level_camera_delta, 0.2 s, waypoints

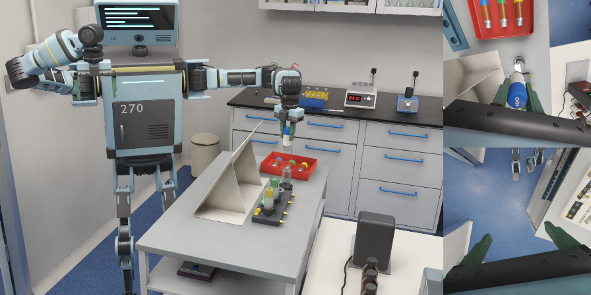R -432 409 1557, 0 100 0, 97 0 25, 110. L 270 607 1711, 0 100 1, 73 1 -68, 30. Base. Camera 840, 1 36 93, 100 -1 0

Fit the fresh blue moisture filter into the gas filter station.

R500499502500500500500 L500499502500500500491 B525491455
